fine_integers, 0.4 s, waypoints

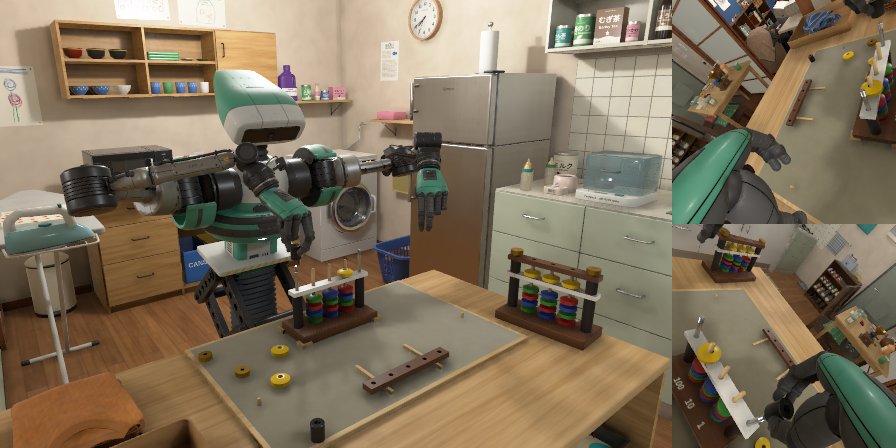R 437 -103 227, 1 1 -100, 90 43 1, 16, tips 16 32 124, 23 61 124, 6 64 125, -10 42 56, -22 42 51. L 476 255 229, 0 0 -100, -76 64 0, 54, tips 15 -12 125, 23 -81 126, 6 -81 126, -10 -40 66, -21 -39 59. Base. Camera 1298 -607 557, -78 56 -27, 59 81 -2
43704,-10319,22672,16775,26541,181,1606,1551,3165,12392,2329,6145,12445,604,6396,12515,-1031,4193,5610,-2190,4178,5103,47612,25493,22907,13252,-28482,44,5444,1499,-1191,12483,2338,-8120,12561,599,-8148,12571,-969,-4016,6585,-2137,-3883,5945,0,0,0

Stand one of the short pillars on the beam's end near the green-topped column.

43710,-10340,21858,16868,26602,90,105,1551,3966,12192,2328,5845,12444,604,5796,12315,-1019,4350,5565,-2146,4164,5123,47599,25471,22916,13255,-28481,42,5428,1505,-1196,12484,2336,-8139,12562,596,-8156,12568,-973,-4016,6599,-2115,-3886,5949,5,0,1
